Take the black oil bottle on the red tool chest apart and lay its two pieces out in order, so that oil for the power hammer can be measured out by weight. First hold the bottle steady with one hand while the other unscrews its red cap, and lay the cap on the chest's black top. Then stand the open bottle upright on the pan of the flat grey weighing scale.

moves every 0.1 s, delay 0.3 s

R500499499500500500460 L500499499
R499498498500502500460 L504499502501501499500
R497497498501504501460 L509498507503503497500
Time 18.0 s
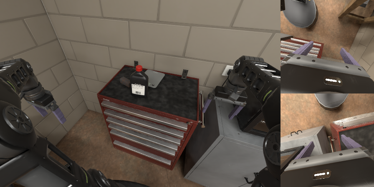C542 R600622351500600500406500533110e572549271 L398622342500600500406500533110e446542274

R495494499502508502500 L517496514505505494500
R492490499503512503500e508497490 L526495522508507492500
R490488499503514504465e510496487 L532494528510509490500
R490487498503516505500e506496488 L535493530510510489500
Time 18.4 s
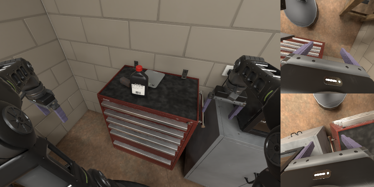C542 R599621351500600501407499536110e572549271 L400621344502600502406501535110e446542274

R488487499503517505500 L535493531510510488500
R488486499503517505500 L535493531511510488500
R488486499503516504500 L535492531511510488500
R489486499503516504500 L536492530511510488500
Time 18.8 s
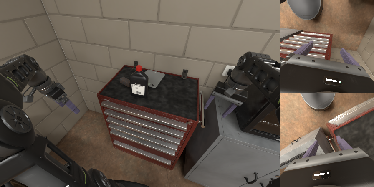C542 R594616351494600506419491557070e574547266 L414619358519597515414510549110e445542276

R489487499503516505500 L535492530511509489500
R489487499503517505500 L536492530511510488500
R489487499503517504500 L535492530511510488500
R489486499503516504500 L535492530511510488500
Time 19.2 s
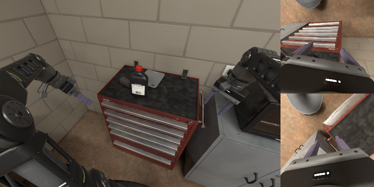C542 R589610351490599513436484575066e574545261 L429616372539589525425515564110e441544280

R489486499503516505500 L535491529512510488500
R490486499504517505500 L535491529512510488500
R490487499503517504500 L535491529511509488500
R490487499503516504500 L536491529511509489500
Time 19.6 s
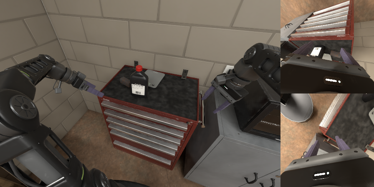C542 R585605351488597519456478587066e575543256 L443613384555578530436516575110e437547287

R489487499503516504500 L535491529511510489500
R489487499503517504500 L535490528511510488500
R489486500504517505500 L534490528511509488500
R490486499503516505500 L533491527510509488500e491525530
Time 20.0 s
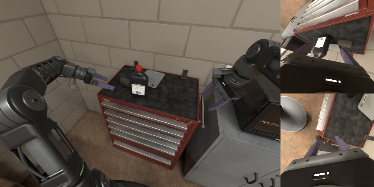C542 R580599352487595527481471594066e576542250 L458610398572562532451512586110e434552296

R491487498503516504500 L529492523509508490500
R491488499503515504500 L521494518508506492500
R493490498502512503500 L514495510505503495500
R495492499502509502500 L508497504502501497500
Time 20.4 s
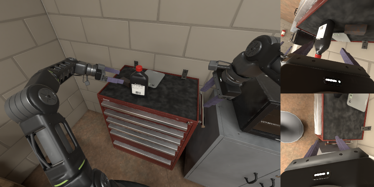C542 R575593352489593535510466593066e577542244 L474606412587542527468504595110e430562310

R497495499501505501500 L504498501501501499500
hold
hold
hold
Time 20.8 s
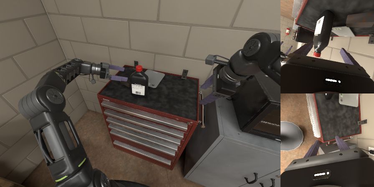C542 R572590352492591540527464589066e579542241 L479605417591534525473501596110e429568316

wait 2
R501499498 L500498498
R501499497 L501498497
L501498497
hold
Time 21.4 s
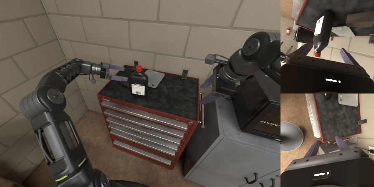C542 R572589352492591540528464589066e579542241 L479605417591534525473500596110e429568317

hold
L502500499
L507503498500502500500
L514507496500504500500
L524514494501507500500
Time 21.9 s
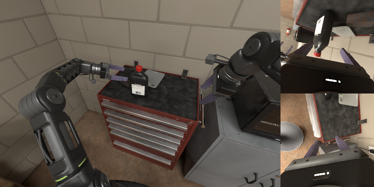C542 R572589351492591540528464589066e579542241 L480604416591534525473500596110e429568316

L532520493501510500500
L537523493500512500500
L537524492500512500500
L533521492500510500500
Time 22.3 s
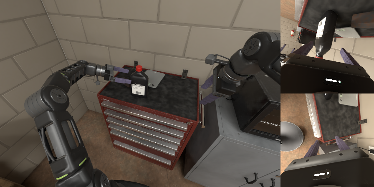C542 R572589351492591540528464589066e579542241 L487609415592534518481500598110e430570319

L526516493500508500500
L519511495500506500500
L514508497500504500500
L508504498
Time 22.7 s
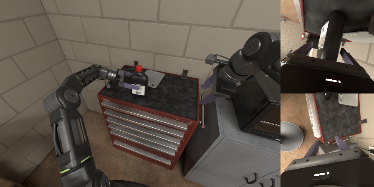C542 R572589351492591540528464589066e579542241 L502620412594534502498500600110e434577328

hold
hold
L500499498500500500460
L500499499500500500460
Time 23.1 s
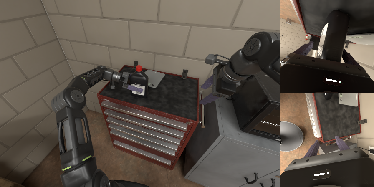C542 R572589351492591540528464589066e579542240 L507623412594534497503500600110e437581331

L500499499500500500460
hold
hold
L500499499500500500460
L500499499500500500460
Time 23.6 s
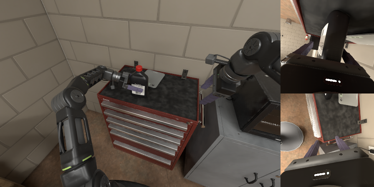C542 R572589351492591540528464589066e579542241 L507623412594534497503500600110e437581331

L501499498500500501460
L501499498500500501460
hold
L500499499
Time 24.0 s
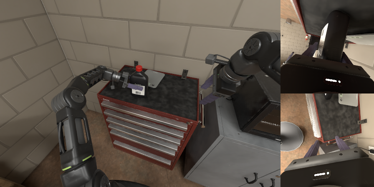C542 R572589351492591540528464589066e579542241 L507623412594534497503500600076e437581331

hold
hold
hold
R495498500500503502500 L501490498501500500500
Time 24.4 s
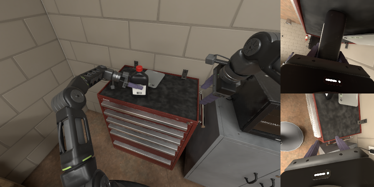C542 R572589351492591540528464589066e579542241 L507623412594535497503500600057e437581331

R488496501500506503500 L503482495502501500500
R479494503500509504500 L511480483505504501500
R472493506499513505500 L520484470508507503500
R467492507499515506500 L526489462511509504500
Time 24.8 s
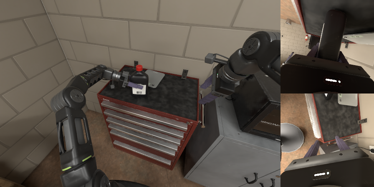C542 R570589352491591540531465588066e578542241 L507621411594535497503500600057e437580331

R465491508499515507500 L528495458513511505500
R466491508499516507500 L528498457513512505500
R465491508499516507500e475500513 L528498458512511505500
R465490508499516507500e474501512 L527498459512510505500
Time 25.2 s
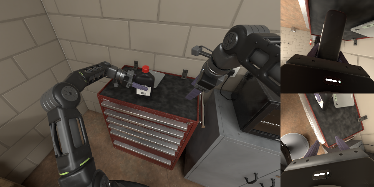C542 R559586354492591540548468582066e573541244 L515615401592539493512489599057e438571324

R465490507499516507500e476501513 L524498462511510504500
R469492507500514507500e479502512 L518497473508507503500
R474494506500512506500 L511498484504504502500
R483495504500508504500 L506499491502503501500
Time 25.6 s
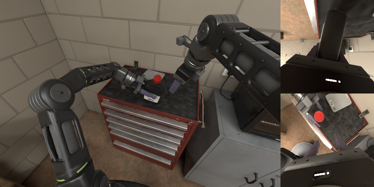C542 R544582358492591540569476568066e563541250 L527615383587548487529472591057e440561315

R490496502500504502500 L502498495
R495498500500502501500 L501498497501500500500
R498499499
hold
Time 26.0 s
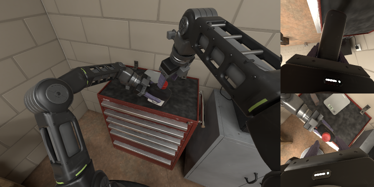C542 R532579361492591540583484554066e555542254 L533615375584552484538466586057e442557312

hold
R501506501
R500513504
R500517506
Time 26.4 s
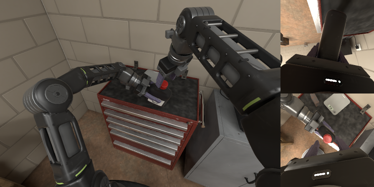C542 R531579362492591540583484553066e553542255 L533615375584552484537465586057e441557312

R500515506
R501509503
hold
hold
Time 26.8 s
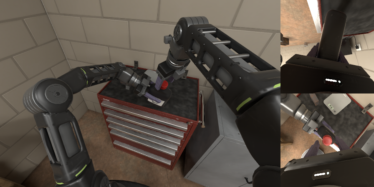C542 R530585364492591540583484553066e553542256 L533615375584552484537465586057e441557312

R500499498500500500460
R500499499500500500460
R501499499500500500460
hold
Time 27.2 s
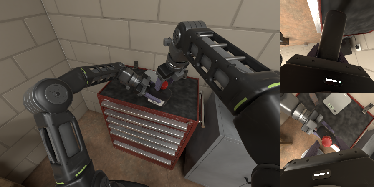C542 R530587365492591540583484553066e553542256 L533615375584552484538465586057e441557312

hold
R500499498501500500460
hold
hold
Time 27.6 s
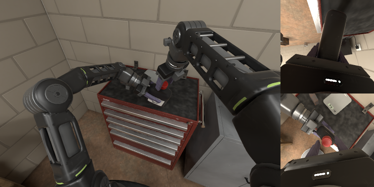C542 R530587365492591540583484553054e553542257 L533615375584552484537466586057e441557312

hold
hold
hold
hold
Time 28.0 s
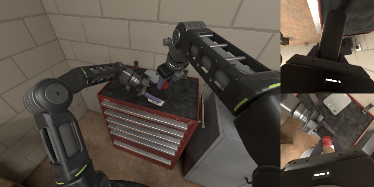C542 R530586365492591540583484553038e553542256 L533615375584552484537466586057e441557312

R501499499501490495500
R501499499502478490500
R501499498503464484500
R501499498503455480500
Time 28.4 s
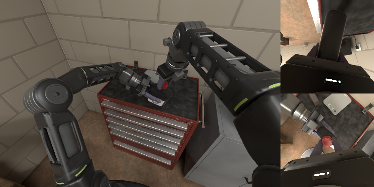C542 R530586365492591540583484553038e553542256 L533615375584552484537466586057e442557312

R501499498504451478500
R501499499504451478500
R501499498504451478500
R501499498504451478500
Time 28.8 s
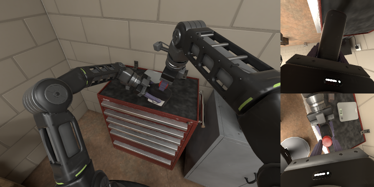C542 R530586365492591540534465587038e555542257 L533615375584552484537466586057e441557312

R501499498504452478500
R501499499504452478500
R501499499504451478500
R501499499504451478500
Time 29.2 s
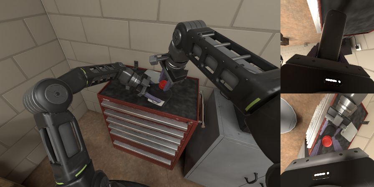C542 R530586365492591540455461580038e559542258 L533615375584552484537465586057e441557312

R501499498504451478500
R501499498504452478500
R501499498504452478500
R501499499504451478500
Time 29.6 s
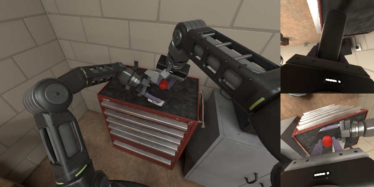C542 R530586365492591540404482523038e561543259 L533615375584552484537465586057e441557312

R501499499504451478500
R501499499504452479500
R501499498504451478500
R501499498504451478500e501500500
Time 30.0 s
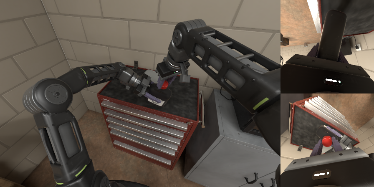C542 R530586365492591540414514451038e564543260 L533615375584552484537465586057e441557311

R501499498504451478500
R501499499504451478500
R501499499504452479500
R501499499504452479500
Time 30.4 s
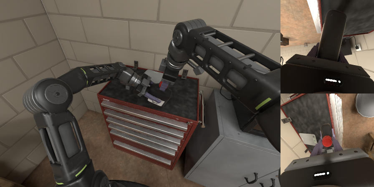C542 R530586365492591540477537410038e565544260 L533615375584552484537466586057e441557311

R501499498504451478500
R501498498504453479500
R501497498503465484500
R501496497502478490500
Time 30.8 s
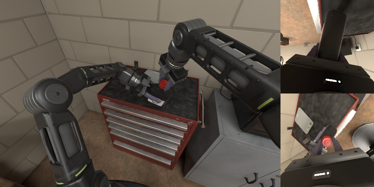C542 R530586365492591540546539420038e567544261 L533615375584552484537466586057e441557312

R501497497501489496500
hold
hold
hold
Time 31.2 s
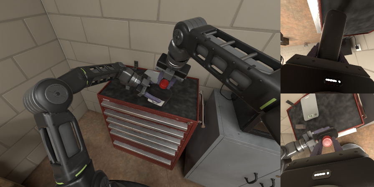C542 R530585364493591540589524460038e568544262 L533615375584552484538466586057e441557312

R501490495
R503483492
R510484495
R519490501500500499500
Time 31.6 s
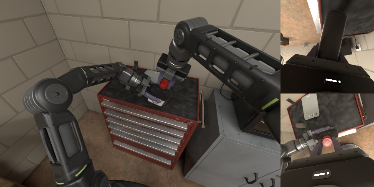C542 R530585364492591540589525462038e569544261 L533615375584552484537466586057e441557312

R531496508 L501498505500498499500
R539503513500500499500 L501497511499494499500
R539515515498499499500 L501497519498490498500
R534527514496499498500 L501495526497487496500
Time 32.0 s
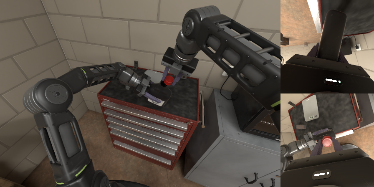C542 R536579364493591540589524462038e569544261 L533615375584551484537465586057e441557312

R525537512493499498500 L500495530496486496500
R517543510492500498500 L500494531496485496500
R513546508492500498500 L501494530497485496500
R511546507492499498500 L500495530497485496500
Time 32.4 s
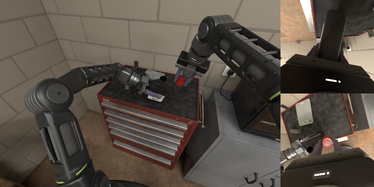C542 R551586370494593537590521462038e572546266 L533614383587548494524467591057e441558313

R510546507491499498500 L500495531496484496500
R509547508491499498500e495518528 L500494531496484496500
R510546508491500498500e494520528 L499495531497485496500
R510545506492500499500e497521528 L499496532497485496500
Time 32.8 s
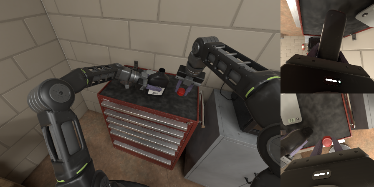C542 R557606374497597524591513460038e573551275 L533612397590543511502472596057e441559315

R508545505492500499500 L499496535496485496500
R506542503493499499500 L500496537496485496500
R504533501495499499500 L500497539497485496500
R502523499497500500500 L499498541497484496500
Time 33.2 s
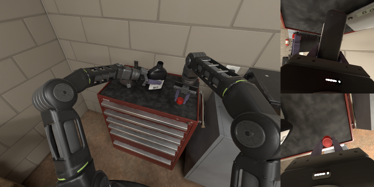C542 R562629378499600509591504459038e571560287 L533611414587538531475480595057e441561317

R500514498498500500500 L499498544497484496500
R500508498499500500500 L499499547497485497500
R500504498 L498501549496485497500
L499501549497485496500
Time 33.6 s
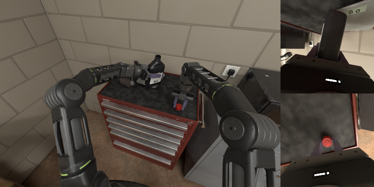C542 R563642379500600501592500460038e571567294 L532610432580535548453488587057e445565322

L499501548497486496500
L498501545497487497500
L499499534498490498500
L500498522500493498500
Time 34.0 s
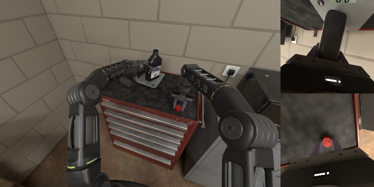C542 R563644379500600501592500460038e571568294 L531612454570534563435496576057e454573331

L500498510500496499500
hold
hold
L500498498
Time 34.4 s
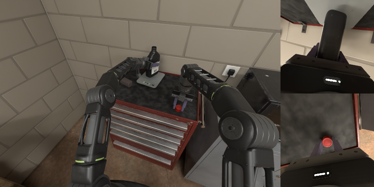C542 R562644379500600501592500460038e570568294 L530612468563534570425500566057e465582338

hold
R500499499500500500523
hold
hold
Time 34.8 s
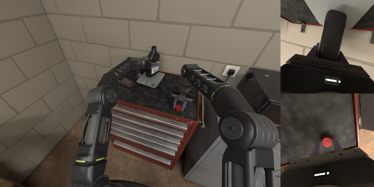C542 R562644379500600501592500460038e571568294 L530612468562534570425500566057e466583338

hold
hold
hold
hold
